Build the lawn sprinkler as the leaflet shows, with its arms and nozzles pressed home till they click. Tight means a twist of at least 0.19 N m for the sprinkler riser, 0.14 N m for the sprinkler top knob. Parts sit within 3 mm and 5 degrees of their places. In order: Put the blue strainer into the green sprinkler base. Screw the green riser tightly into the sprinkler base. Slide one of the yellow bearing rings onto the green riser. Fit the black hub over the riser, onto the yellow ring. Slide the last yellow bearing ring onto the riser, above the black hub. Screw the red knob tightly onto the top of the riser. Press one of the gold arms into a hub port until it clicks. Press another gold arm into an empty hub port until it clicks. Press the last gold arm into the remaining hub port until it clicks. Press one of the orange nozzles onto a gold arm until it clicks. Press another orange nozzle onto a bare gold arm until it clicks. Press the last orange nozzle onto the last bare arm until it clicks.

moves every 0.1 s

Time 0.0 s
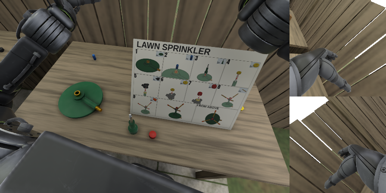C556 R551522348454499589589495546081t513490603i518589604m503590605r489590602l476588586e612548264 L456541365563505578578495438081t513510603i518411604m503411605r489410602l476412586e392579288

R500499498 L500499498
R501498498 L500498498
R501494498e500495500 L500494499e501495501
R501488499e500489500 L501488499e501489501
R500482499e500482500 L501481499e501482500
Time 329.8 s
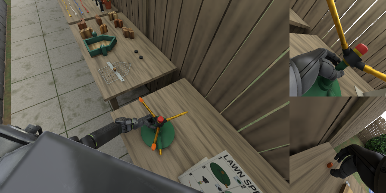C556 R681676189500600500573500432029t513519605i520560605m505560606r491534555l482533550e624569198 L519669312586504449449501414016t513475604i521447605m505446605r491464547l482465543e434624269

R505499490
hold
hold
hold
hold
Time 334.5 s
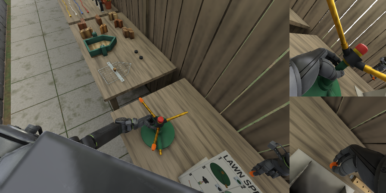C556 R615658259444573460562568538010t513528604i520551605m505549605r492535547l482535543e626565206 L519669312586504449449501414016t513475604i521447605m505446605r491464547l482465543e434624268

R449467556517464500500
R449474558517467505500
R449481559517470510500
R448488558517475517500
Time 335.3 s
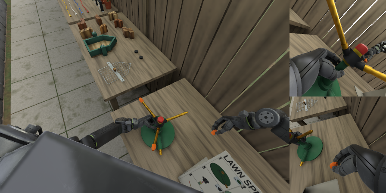C556 R579646300438567459502554584010t513528604i520551605m505549605r492535547l482535543e623577227 L519669312586504449449501414016t513475604i520447605m505446605r491464547l482465543e434624268

R453482557511500535500
R458480554513505531500
R464481547516509526500
R472488532513509518500
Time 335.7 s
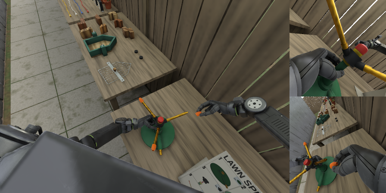C556 R565639318417547471489538592010t513528604i520551605m505549605r492535547l482535543e615588238 L519669312586504449449501414016t513475604i519447605m505446605r491464547l482465543e434624268

R478496516509507510500t500509498m500495498r500501500
R485501506505504505500
R490502501
R494501500
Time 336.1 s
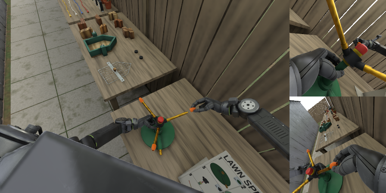C556 R560639321413543477491531594010t513528604i520551605m505549605r492536547l482535543e612592239 L519669312586504449449501414016t513475604i519447605m505446605r491464547l482465543e434624268

hold
R498500499500501500500
hold
hold
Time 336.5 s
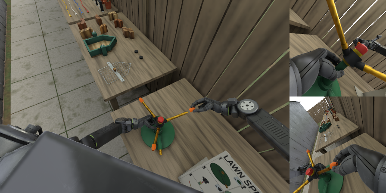C556 R559639321412543478491531595010t512528604i520551605m505549605r492536547l482535543e612592238 L519669312586504449449501414016t513475604i519447605m505446605r491464547l482465543e434624268

hold
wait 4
R499501497501502498500
R498503495503504496500 Lt502481494
R497503494
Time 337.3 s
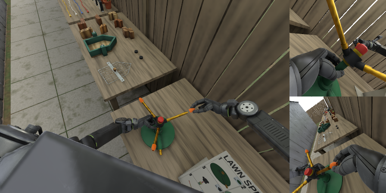C556 R559640321413546481495530595010t512528604i520551605m505549605r492536547l482535543e613592237 L519669312586504449449501414016t513475604i519447605m505446605r491464547l482465543e434624268

R496502496
R496501498
R496501499
R496500499
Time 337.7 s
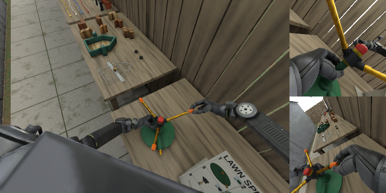C556 R558641320413546482496529596010t512528604i520551605m505549605r492536547l482535543e613592236 L519669312586504449449501414016t513475604i519447605m505446605r491464547l482465543e434624268

R495500498
R495500498
R496501498
hold
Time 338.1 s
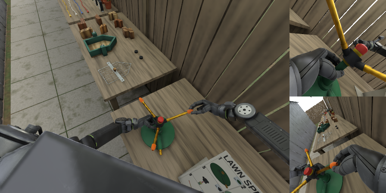C556 R557641320413546482496529596010t512528604i520551605m505549605r492536547l482535543e613593236 L519669312586504449449501414016t513475604i519447605m505446605r491464547l482465543e434624268

hold
hold
R496500499t502515495i499492497m500493497e501498503
R493501498t502520492i499489496m499491495
R492502498
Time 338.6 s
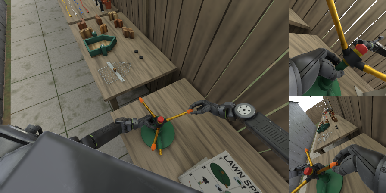C556 R557641320413546482496529596009t512529604i520550605m505549605r492536547l482535543e613592236 L519669312586504449449501414016t513475604i519447605m505446605r491464547l482465543e434624268

R491503497t502521492i498489496m499490495
R490504497t503520492
R488504497m501491496 Lt502481493i499512496
R487504496
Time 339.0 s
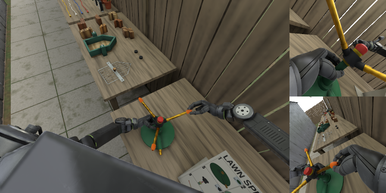C556 R555642320413546483496529596007t511530604i521550605m504548604r492536547l482535543e612592236 L518669312586504449449501414015t513475604i520447605m505447605r491464547l482465543e433624268

R485504496
R484505495
R482505495
hold
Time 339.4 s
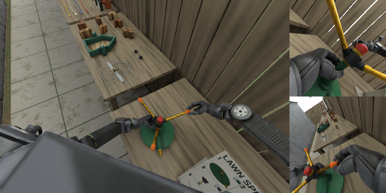C556 R554643320413546483497529596008t511530604i521551605m505549605r492536547l482535543e612592236 L518669312586504449449500414015t513475604i520447605m505447605r491464547l482465543e433623268

R486504496
R491501497
R496499498
R500497499
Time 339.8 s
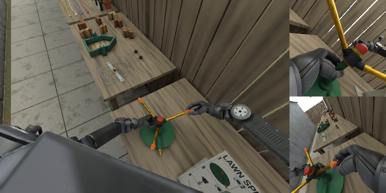C556 R554642319413546483496529596008t511530604i521551605m505549605r492536547l482535543e612592236 L518669312586504449449501414016t513475604i520447605m505447605r491464547l482465543e433623268

R503496500
Rt504520492m499489495
hold
Rt503514495i497492497m500492496r500501499
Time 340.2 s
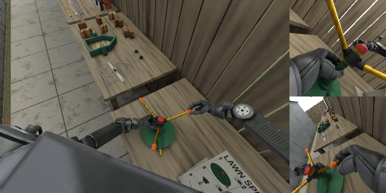C556 R556642320413546482496529596007t511530604i521551605m505549605r492536547l482535543e613592236 L519669312586504449449501414016t513475604i520447605m505446606r491464547l482465543e434624268

R500499499
hold
hold
R498500499t502517494i498490497m499492496
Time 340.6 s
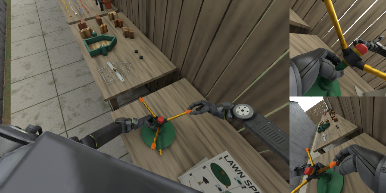C556 R556642319413546482496529596008t512529604i521551605m505548605r492537547l482535543e613592236 L519669312586504449449501414016t513475604i520447605m505446606r491464547l482465543e434624268

R495501498t502520492i498489496m499490495
R493502498t502518493i498490497m499491496
R491503497
R490503497t503520492i497490496m500490495
